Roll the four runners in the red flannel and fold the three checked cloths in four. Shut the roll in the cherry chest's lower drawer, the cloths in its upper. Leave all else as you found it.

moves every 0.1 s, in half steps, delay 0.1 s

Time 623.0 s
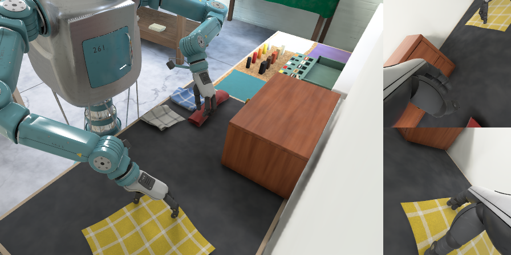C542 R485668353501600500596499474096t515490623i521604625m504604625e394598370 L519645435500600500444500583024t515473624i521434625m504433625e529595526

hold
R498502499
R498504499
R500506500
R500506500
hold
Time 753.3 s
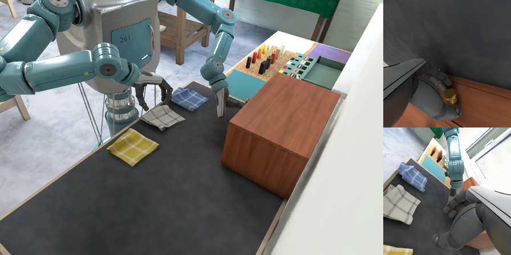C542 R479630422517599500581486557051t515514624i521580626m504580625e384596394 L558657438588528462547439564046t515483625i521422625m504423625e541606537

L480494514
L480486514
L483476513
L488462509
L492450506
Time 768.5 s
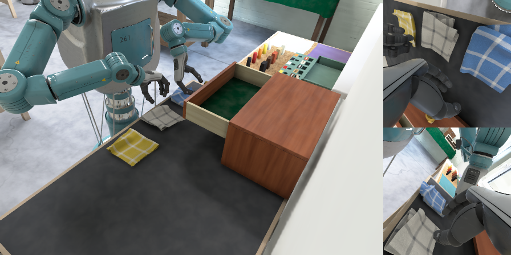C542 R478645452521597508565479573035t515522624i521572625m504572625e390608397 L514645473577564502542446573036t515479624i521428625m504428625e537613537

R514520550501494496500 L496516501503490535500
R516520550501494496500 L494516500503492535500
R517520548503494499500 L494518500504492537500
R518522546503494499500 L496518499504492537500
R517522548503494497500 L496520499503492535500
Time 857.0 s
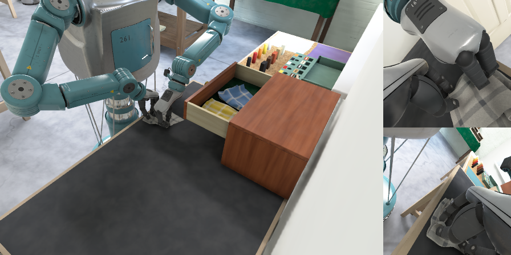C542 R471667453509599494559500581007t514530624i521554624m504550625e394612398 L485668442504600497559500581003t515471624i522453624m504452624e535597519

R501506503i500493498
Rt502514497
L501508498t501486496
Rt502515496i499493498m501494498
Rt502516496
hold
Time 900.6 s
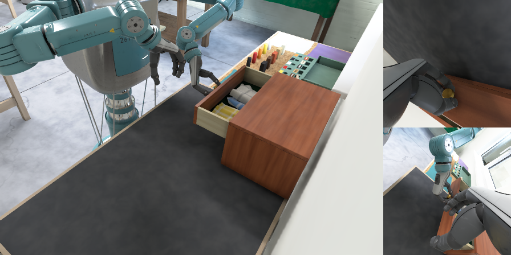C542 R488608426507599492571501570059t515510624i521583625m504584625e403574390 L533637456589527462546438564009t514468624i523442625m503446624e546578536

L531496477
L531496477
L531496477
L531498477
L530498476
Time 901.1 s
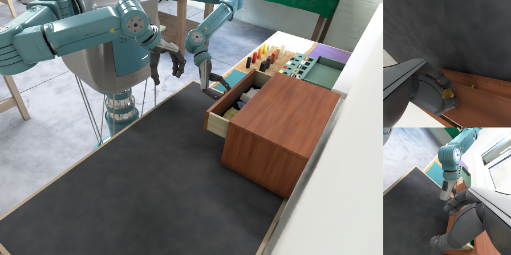C542 R488608426507599492571501570059t515510624i521583625m504584625e403574390 L542637450589527462546438564009t514468624i523442625m503446624e546577536

L530496476
L530496476
L531496477
L530496476
L529496478
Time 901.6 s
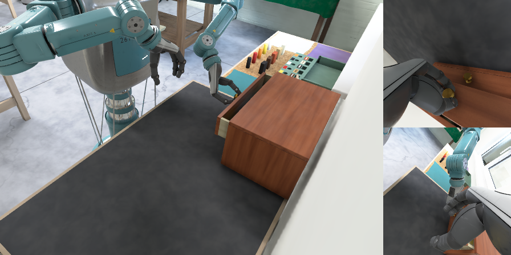C542 R488608426507599492571501570059t515510624i521583625m504584625e403574390 L550637444589527462546438564009t514468624i523442625m503446624e546577535

L524496481
L516496484
L510496491
hold
hold
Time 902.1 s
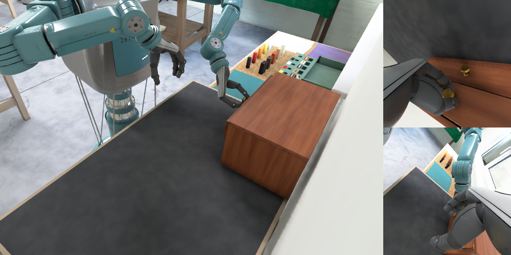C542 R488608426507599492571501570059t515510624i521583625m504584625e403574390 L556637440589527462546438564009t514468624i523442625m503446624e545577534

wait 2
L501496498
L501496496
L504496495
L502496494
L502496494
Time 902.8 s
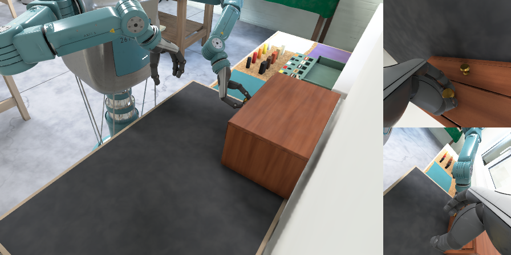C542 R488608426507599492571501570059t515510624i521583625m504584625e403574390 L557637440589527462546438564009t514468624i523442625m503446624e545577534

L501496496
L501496496
L501496496
hold
L499496497
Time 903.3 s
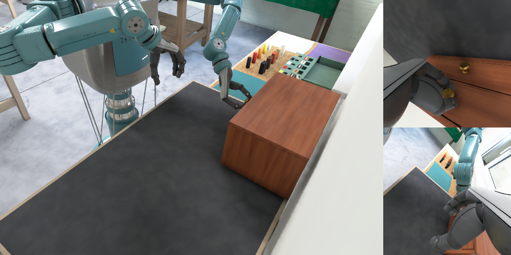C542 R488608426507599492571501570059t515510624i521583625m504584625e403574390 L558637439589527462546438564009t514468624i523442625m503446624e545577533

L499496497
L499496497
L499496497
L501496498
hold
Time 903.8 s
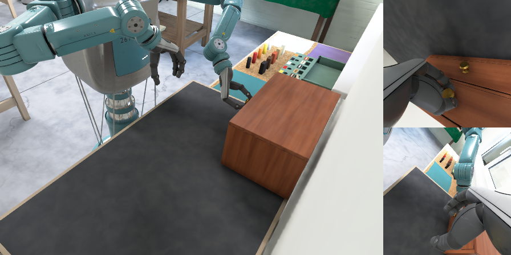C542 R488608426507599492571501570059t515510624i521583625m504584625e403574390 L559637439589527462546438564009t514468624i523442625m503446624e545577533

L499496497
L499496497
L501496496
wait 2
L501496496
L504496495
hold
L504496495t504475491m501507498
hold
L506496494
hold
L500500500500500500500
L500498500
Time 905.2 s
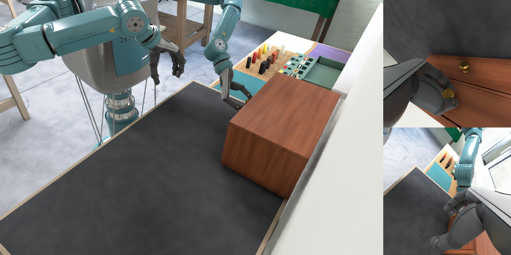C542 R488607427507599492571501570059t515510624i521583625m504584625e403574390 L559637438588527462546438563009t514468624i523443625m503447623e545577533

L501498498500498500500
hold
hold
hold
L500500500500500500500
hold
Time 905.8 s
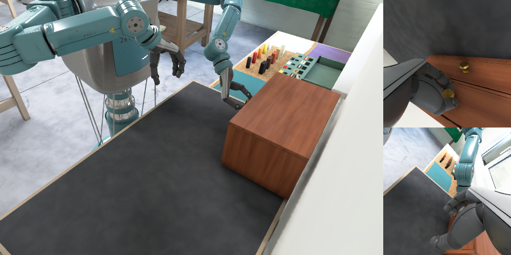C542 R488608427507599492571501570059t515510624i521583625m504584625e403574390 L559637438588527462547438563009t514468624i523442625m503447624e545577533

hold
hold
L500500500500500500500
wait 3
Lt503478492i498512495m501505498
Lt501491497i499505498m500502499
Lt500501500i500499500m500499500
Lt500501500
Lt500502500i500499500m500498500
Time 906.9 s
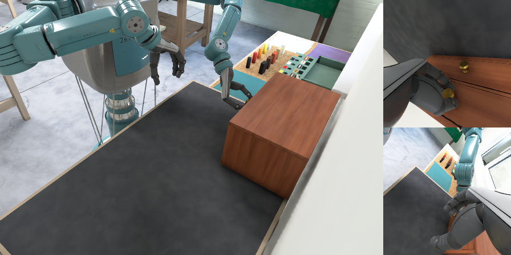C542 R488608426507599492571501570059t515510624i521583625m504584625e403574390 L559637438588527460547438563010t514469624i523441625m503447624e545577534

Lt500502500i500499500m500497501
Lt500504500i500496500m499493501
Lt500508500i500489500m500485501
Lt501512500i499484500m500477501
Lt501513500i499484500m500472500
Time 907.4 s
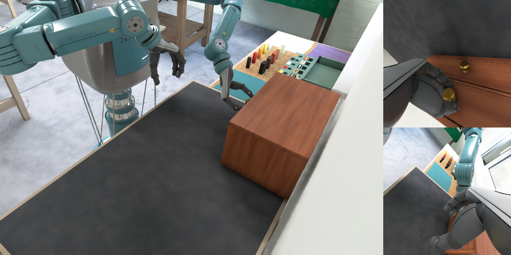C542 R488608426507599492571501570059t515510624i521583625m504584625e403574390 L559636438588527461547438563027t514476624i523432625m503436624e545577533

Lt501508500i499491500m502475499
Lt500504500m502483499
Li499499500m501500501
Lm499509502
Lm499510502
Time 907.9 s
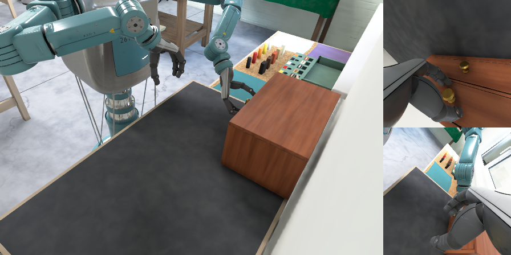C542 R488608426507599492571501570059t515510624i521583625m504584625e403574390 L559637438588527461547438563056t515487624i521420625m505411624e545577534

Lm499507501
Lm500505500
Lm500504500
hold
L501498498500498500500
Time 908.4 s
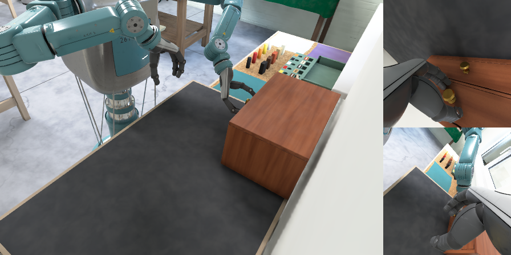C542 R488608426507599492571501570059t515510624i521583625m504584625e403574390 L559637438588527461547438563052t515487624i521420625m504420625e545577534

L501496498500496500500
hold
hold
L500500500498498499500
hold
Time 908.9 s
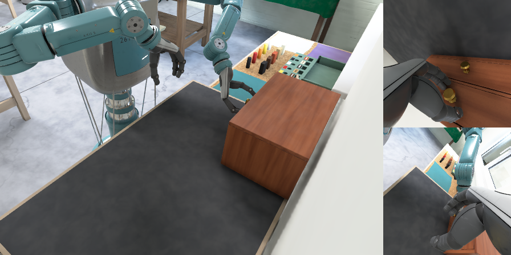C542 R488608426507599492571501570059t515510624i521583625m504584625e403574390 L558636438588528462546438563052t515487624i521420625m504421625e545577533

L500500500m499500500
hold
L497500501
Lm500499500
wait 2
L490498505
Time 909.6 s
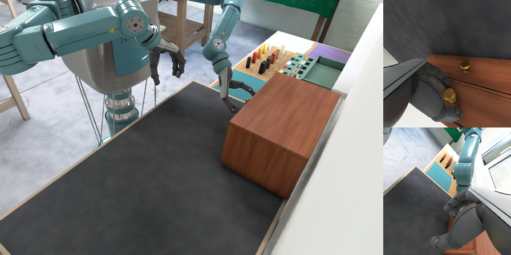C542 R488608426507599492571501570059t515510624i521583625m504584625e403574390 L558636439589527463546439564052t515487624i521420625m504420625e545578533

L479496512
L467492522
L459488532
L456484542
L458480547
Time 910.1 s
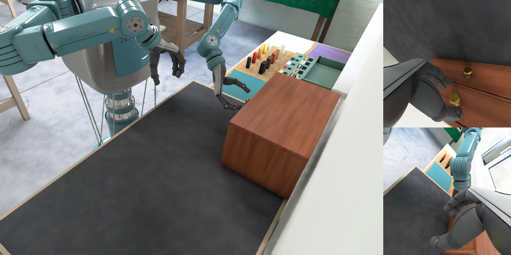C542 R488608426507599492571500570059t515510624i521583625m504584625e403574390 L552635443589527463546439564052t515487624i521420625m504420625e546577535

L462478548
L464476549e505478523
L467476550503498503500
L477474553504496508500
L487472555504494514500
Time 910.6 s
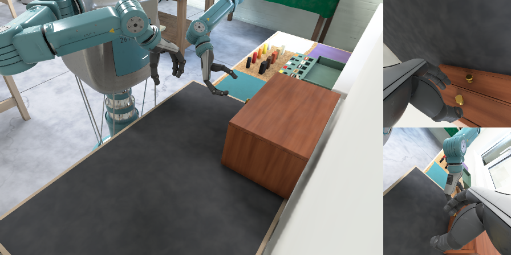C542 R488608426507599492571500570059t515510624i521583625m504584625e403574390 L541629456589528463546439564052t515487624i521420625m504420625e547573543

L496470558503492516500
L500468559504490518500
L503468558506490519500
L502470556506492519500
L502472554504492518500
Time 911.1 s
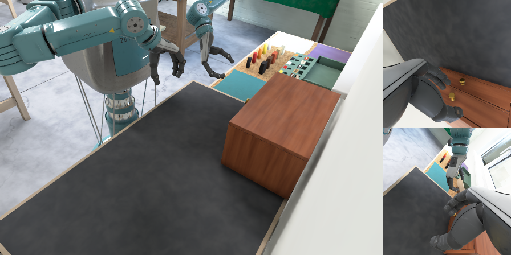C542 R488608426507599492571500570059t515510624i521583625m504584625e403574390 L540621472586542470550443565052t515487624i521420625m504420625e549566558

L502478541504494514500
L501486526501496509500
L500492513501496504500
L501498504
hold
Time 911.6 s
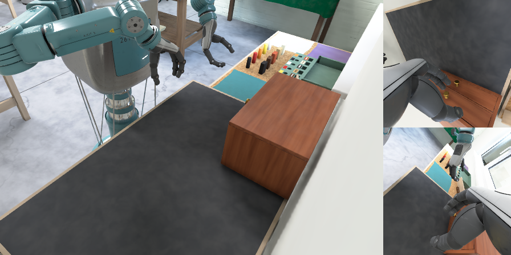C542 R488608426507599492571500570059t515510624i521583625m504584625e403574390 L540616482582552475553448567052t515487624i521420625m504420625e548563569

hold
hold
hold
hold
hold
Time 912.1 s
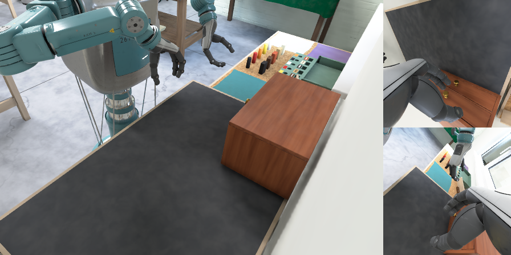C542 R488608426507599492571501570059t515510624i521583625m504584625e403574390 L540617482582552476553448567052t515487624i521420625m504420625e548563569

hold
hold
hold
hold
hold
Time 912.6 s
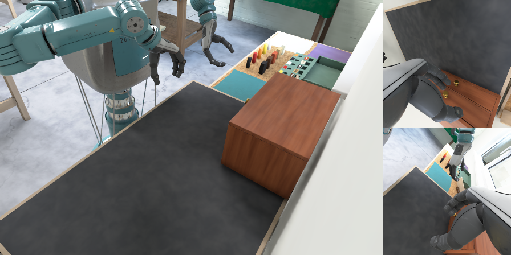C542 R488608426507599492571501570059t515510624i521583625m504584625e403574390 L540617482582552476553448567052t515487624i521420625m504420625e548563569

done
